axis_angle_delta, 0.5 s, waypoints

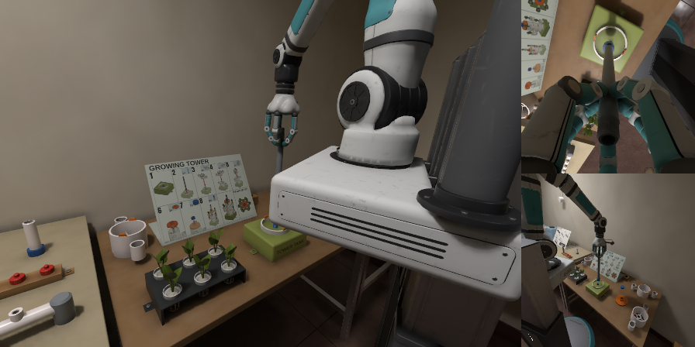R 348 -204 1126, 1 0 -100, -64 77 0, 16, tips 0 -15 146, 15 -5 146, 10 13 146, -10 13 146, -15 -5 146. Base. Camera 15 499 1254, 47 -83 -30, -86 -51 5

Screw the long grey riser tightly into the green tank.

position: -0.6 0.5 -3.3; rotation: 0.36 0.30 0.88 0.5; gripper: 0.1; thumb: 0.0 0.8 -0.5; index: -1.2 0.5 -0.7; middle: -0.7 -1.0 -0.7; ring: 0.8 -1.1 -0.7; little: 1.3 0.4 -0.7
